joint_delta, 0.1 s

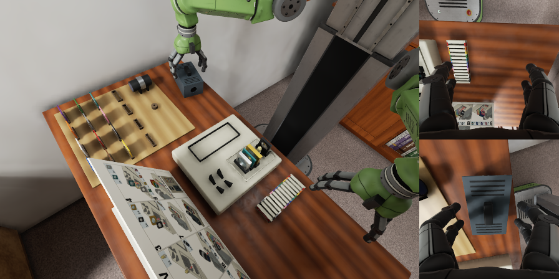R joints 33 -19 32 81 39 -117 -160, 353 -372 83, -1 0 -100, -97 24 1, 101, tips 18 -59 147, 18 59 146, -18 58 147, -18 -59 147. L joints 20 -17 28 97 53 -139 -56, 382 305 151, 0 0 -100, -1 100 0, 126, tips 18 74 147, 18 -74 147, -18 -74 147, -18 74 147. Torso joints 813. Base. Camera 745 186 623, -39 -39 -83, -78 62 8

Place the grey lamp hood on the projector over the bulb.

R499512475485477544478501t500500500i500500500m500500500r500500501 L500501500499500500500500 B500500500
